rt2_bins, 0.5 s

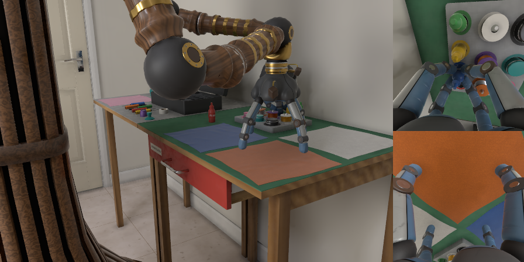R 513 -287 858, 0 0 -100, 0 100 0, 195, tips 0 -110 179, 109 0 179, 0 109 179, -109 0 179. L 775 -20 872, 16 0 -99, -70 -71 -12, 21, tips 0 20 178, 20 0 178, 0 -20 178, -21 0 178. Base. Camera -126 -1003 1134, 46 85 -26, 87 -48 -3

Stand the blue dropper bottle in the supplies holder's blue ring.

0 128 128 128 128 128 128 0 128 128 128 128 128 128 128 128 128 128 128 128 128 128 126 128 128 128 247 128 128 128 128 128 128 128 128 128 128 128 128 128 128 128
